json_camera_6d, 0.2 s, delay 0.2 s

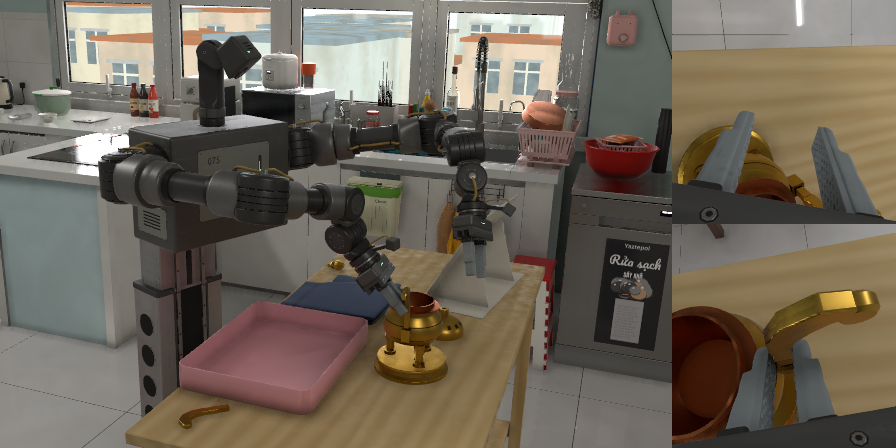R 148 186 1707, 61 79 5, -28 27 -92, 15. L 312 106 1707, 3 98 -20, -57 -15 -81, 44. Base. Camera 842, 2 -96 -28
{"right": {"position": [0.148, 0.186, 1.707], "rotation": [0.745, -0.543, -0.389, -0.281, 0.274, -0.920], "gripper": 0.015}, "left": {"position": [0.312, 0.106, 1.707], "rotation": [0.819, -0.136, -0.557, -0.573, -0.149, -0.806], "gripper": 0.044}, "base": [0.000, 0.000, 0.000]}

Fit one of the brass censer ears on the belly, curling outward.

{"right": {"position": [0.147, 0.204, 1.712], "rotation": [0.744, -0.544, -0.389, -0.281, 0.274, -0.920], "gripper": 0.000}, "left": {"position": [0.312, 0.106, 1.707], "rotation": [0.819, -0.137, -0.557, -0.573, -0.149, -0.806], "gripper": 0.044}, "base": [0.000, 0.000, -0.001]}
